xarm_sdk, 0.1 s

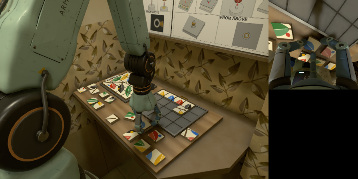R 326 -8 833, 0 1 -100, -36 -93 -1, 45, tips 0 -29 145, 28 15 146, -28 15 146. Base. Camera -103 -288 1294, 70 50 -51, 54 -84 -9
arm.set_servo_cartesian([326.0, -8.0, 832.7, -179.7, 0.0, -20.9])
arm.set_gripper_position(270)
arm.move_thumb(0.0, -28.6, 145.3)
arm.move_index(27.7, 15.2, 145.7)
arm.move_middle(-27.6, 15.3, 145.6)
base.move(0.0, 0.0, 0.0)

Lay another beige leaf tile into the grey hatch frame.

arm.set_servo_cartesian([332.2, -13.4, 845.3, -179.6, -0.4, -17.7])
arm.set_gripper_position(182)
arm.move_thumb(0.0, -18.8, 141.6)
arm.move_index(11.7, 6.4, 139.6)
arm.move_middle(-11.8, 6.6, 139.5)
base.move(-0.1, 0.0, 0.0)
